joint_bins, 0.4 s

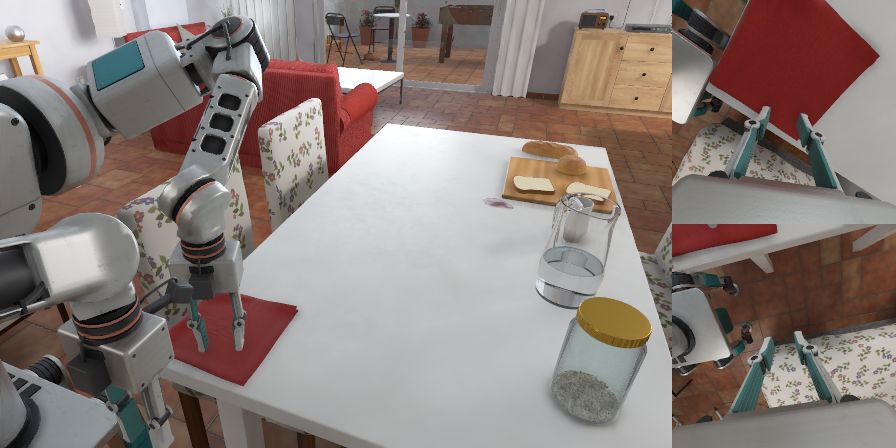R joints 121 10 -107 98 -101 89 -32, 514 -1 838, 0 0 -100, 100 0 0, 36. L joints -48 143 52 124 119 -72 32, 474 205 798, 0 1 -100, 91 42 0, 48. Torso joints 178. Camera 876 -242 1341, -34 80 -49, 92 38 -1

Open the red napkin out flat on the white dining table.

127 128 128 128 128 128 128 63 115 136 144 109 135 116 74 65 129
